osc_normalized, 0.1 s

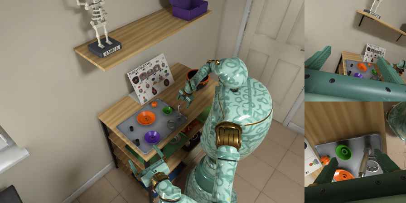R 315 -274 161, 24 -14 -96, -81 52 -28, 87. L 383 421 499, 70 -71 -7, -69 -70 16, 110. Base. Camera 182 870 1289, 22 -68 -70, -96 -27 -4

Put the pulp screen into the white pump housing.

[0.065, 0.133, 0.000, -0.087, 0.030, 0.298, -0.57, 0.000, 0.000, 0.000, 0.000, 0.000, 0.000, -1.00, 0.000, 0.000, 0.000]
